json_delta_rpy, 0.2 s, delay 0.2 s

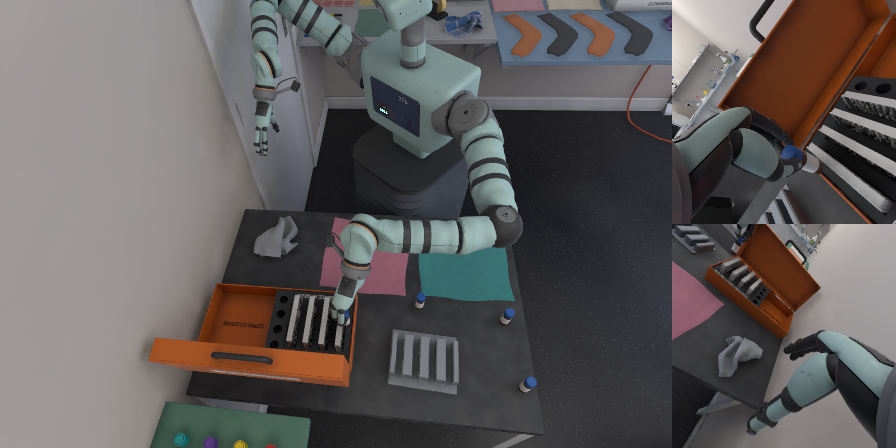R 430 -177 274, 0 0 -100, 86 50 0, 81, tips 13 -10 103, 18 89 104, 3 90 105. L 603 320 176, 4 2 -100, -89 -46 -4, 15, tips 13 -26 104, 18 -54 105, 3 -54 105. Base. Camera 805 623 1010, -34 -49 -80, -75 66 -8

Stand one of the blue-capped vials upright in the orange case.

{"left": {"position": {"x": 0.2, "y": -3.7, "z": 0.9}, "rotation": {"roll": -0.2, "pitch": -0.4, "yaw": -1.3}, "grip": 0.00}}
